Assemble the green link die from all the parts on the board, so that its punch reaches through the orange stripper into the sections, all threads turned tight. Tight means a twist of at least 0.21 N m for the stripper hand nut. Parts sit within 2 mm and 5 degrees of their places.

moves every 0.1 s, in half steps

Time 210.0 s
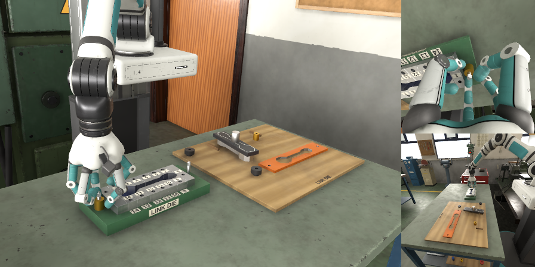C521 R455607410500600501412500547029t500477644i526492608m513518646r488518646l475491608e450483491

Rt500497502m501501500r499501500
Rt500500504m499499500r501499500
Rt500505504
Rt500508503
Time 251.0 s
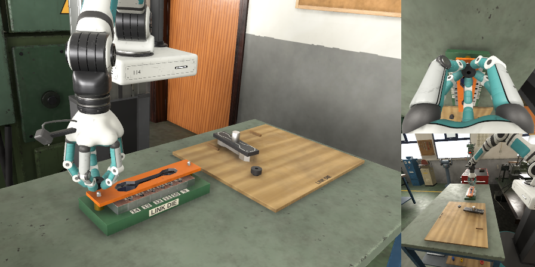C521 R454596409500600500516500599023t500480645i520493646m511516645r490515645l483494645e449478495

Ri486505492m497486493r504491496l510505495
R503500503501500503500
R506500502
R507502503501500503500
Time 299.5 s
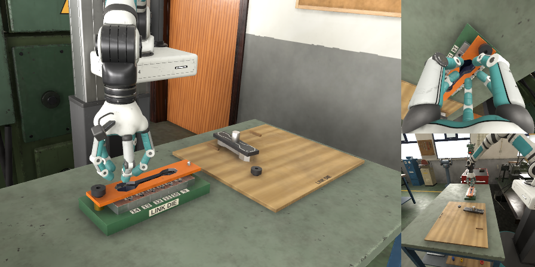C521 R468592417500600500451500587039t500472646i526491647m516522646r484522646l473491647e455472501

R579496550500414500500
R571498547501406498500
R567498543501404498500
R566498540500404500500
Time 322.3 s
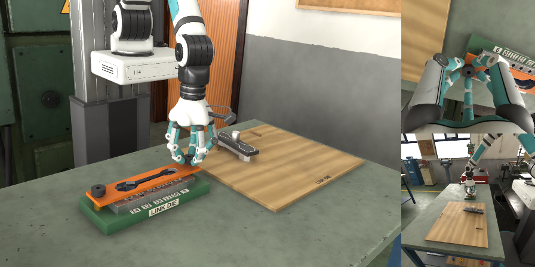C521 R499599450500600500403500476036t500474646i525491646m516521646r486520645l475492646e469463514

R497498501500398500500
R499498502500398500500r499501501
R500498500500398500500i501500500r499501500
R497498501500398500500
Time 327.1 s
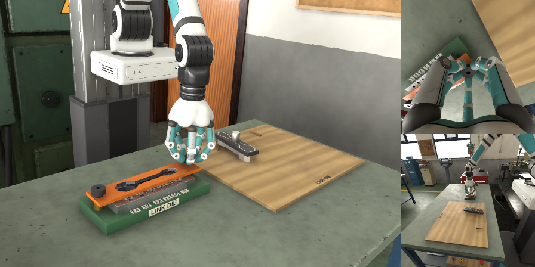C521 R499599450500600500559500419024t500480646i519494645m512517645r489516645l481494645e469463514

R501496503500602500500
R501496503501602498500
R501496503501602498500
R501496503500602500500
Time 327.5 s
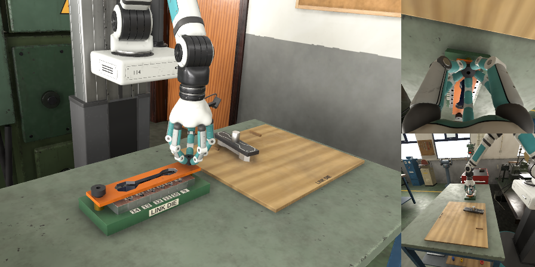C521 R499599450500600500486500401024t500480646i519494645m512517645r489516645l481495645e469463514

R501496503500602500500
R501496503500602500500
R499496502500602500500
R499496502500602500500i489503494r505490494
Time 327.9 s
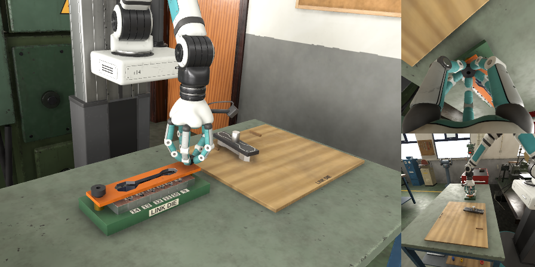C521 R499599450500600500420500440024t500480646i519494645m513517645r490516645l482495645e469463514

R499496502498602499500
R499496502498602499500
R499496502500602500500
R499496502500602500500
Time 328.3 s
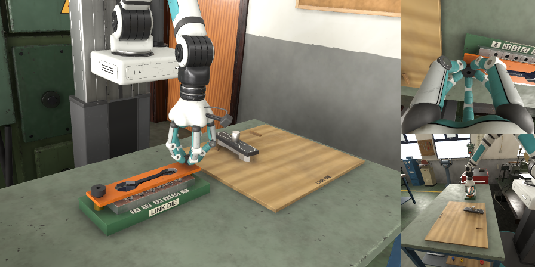C521 R499599450500600500401500513024t500480646i520494645m513516645r490516645l482495645e469463514

R499496502500600500500
R499496502500600500500
R497496501500586500500
R497496501500546500500
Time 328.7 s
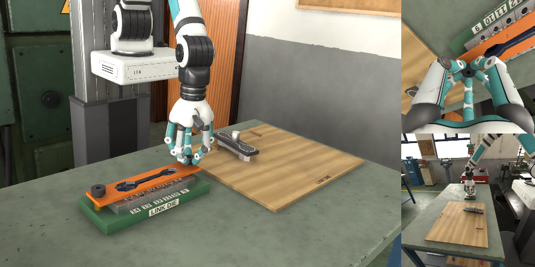C521 R499599450500600500434500575024t500480646i519494645m513516645r489516645l482495645e469463514

R497496501500514500500
hold
hold
R497496501500498500500t500506497i493502496m495494496r503494497l506501497
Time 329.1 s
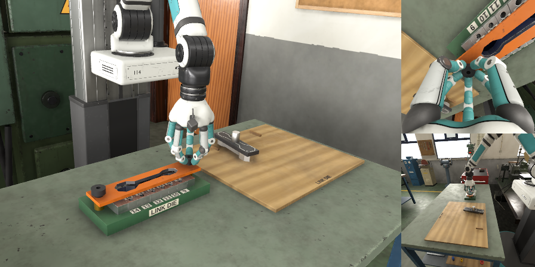C521 R499599450500600500439500579024t500480646i519494645m513516645r489516645l482494645e469463514

Rt500501500i499500500m499499500r500499500l501500500
R497496501500494500500t500499500i501500500m501500500r500501500l499500500
R499496502500484500500m501501500r500501500
R499498502500452500500t500500499i501500499r500501499l500500499
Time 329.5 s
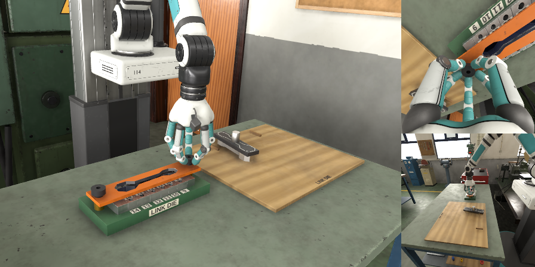C521 R499599450500600500431500572027t500478646i521494645m514518646r489517645l480493646e469463514

R497498501500418500500t500499499m501501499l499500499
R497498501500402500500t500496500i503498500m502503500r498503500l497499500
R497500501501398498500i503498500m502502500r498503500l496499500
R499500502501398498500m501501500l497500500
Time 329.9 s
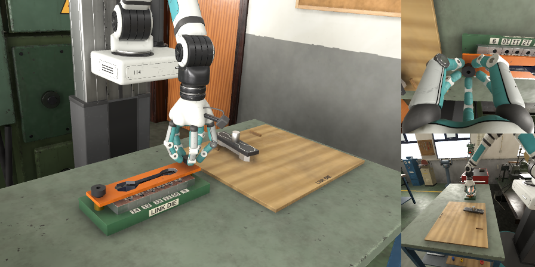C521 R499599450500600500400500506033t500475646i524492645m515520645r487520645l477493645e469463514

R499498502500398500500t500498501i502499501m501501501r498502501l497499501
R497498501500398500500t500498500m501502501r498502501
R497498501500398500500t500498500l498499501
R498498499500398500500i501500501r498502501l498499501
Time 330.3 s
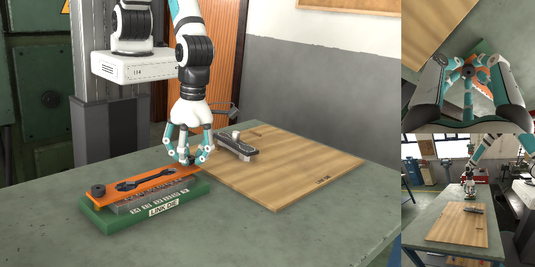C521 R499599450500600500425500434037t500473646i526491646m516521646r485521645l475492646e469463514

R500498500500398500500
R499500502500400500500m500501500
R497500501500400500500
R497498501500398500500
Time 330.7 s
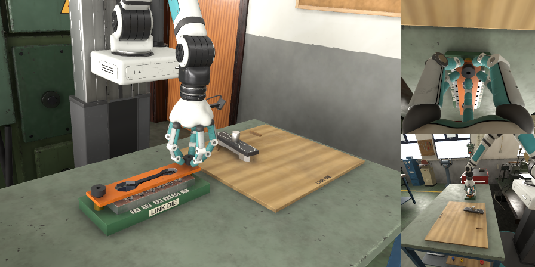C521 R499599450500600500492500400039t500472646i527491647m516522646r484523646l474492647e469463514

R497498501500398500500
R497498501500398500500
R497498501500398500500
R499498502500398500500
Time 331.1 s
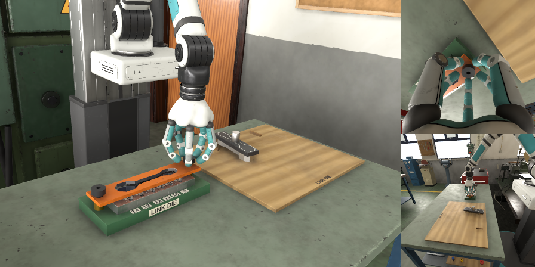C521 R499599450500600500565500424039t500472646i527491647m516522646r484523646l474492647e469463514

R499498502500398500500
R500498500500400500500
R498500499500400500500
R497500501500398500500
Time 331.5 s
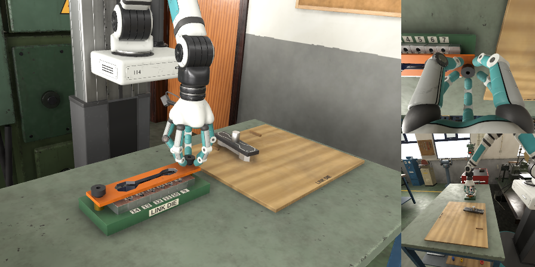C521 R499599450500600500600500490039t500472646i527491647m516522646r484523646l474492647e469463514

R497498501500398500500
R497498501500398500500
R499498502500398500500
R499498502500398500500
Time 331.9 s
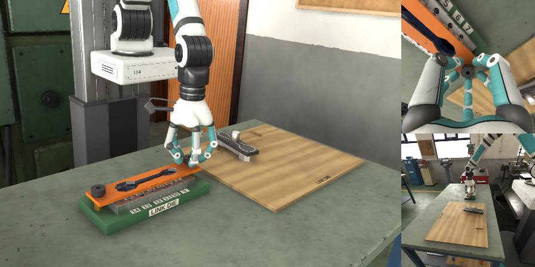C521 R499599450500600500577500563039t500472646i527491647m516522646r484523646l474492647e469463514

R497498501500398500500
R497498501500398500500
R497500501500400500500
R499500502500400500500
